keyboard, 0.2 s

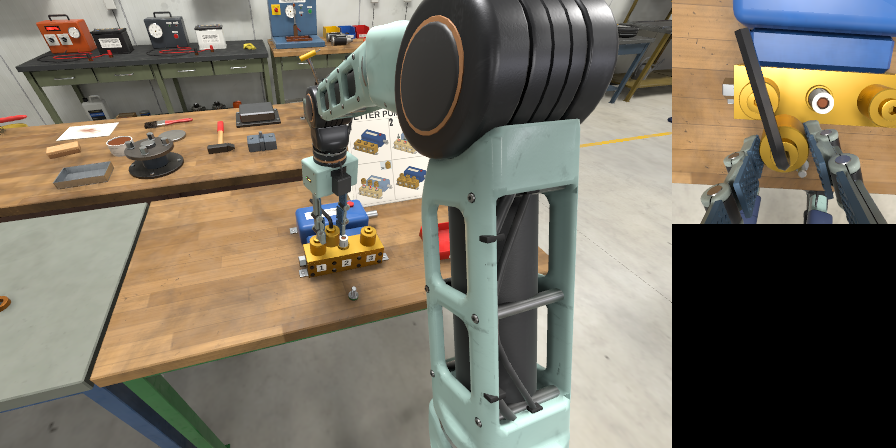R -12 457 508, 0 100 0, 84 0 55, 40. Base. Camera 1486, 0 65 76, 100 0 0

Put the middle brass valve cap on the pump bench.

> a17 f8 s22 x10
